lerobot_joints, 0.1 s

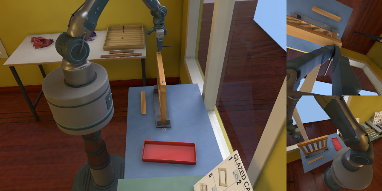R joints -40 42 97 1 39 37, 476 382 378, 1 3 -100, -6 100 2, 4. Torso joints 405. Camera 381 -1001 1119, -2 77 -64, 100 -2 -6
{"j1.pos": -40.4, "j2.pos": 42.1, "j3.pos": 97.0, "j4.pos": 0.9, "j5.pos": 39.2, "j6.pos": 36.5, "grip.pos": 4, "t1.pos": 404.9}

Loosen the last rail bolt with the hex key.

{"j1.pos": -40.4, "j2.pos": 43.0, "j3.pos": 96.9, "j4.pos": 0.9, "j5.pos": 38.6, "j6.pos": 36.6, "grip.pos": 0, "t1.pos": 404.9}
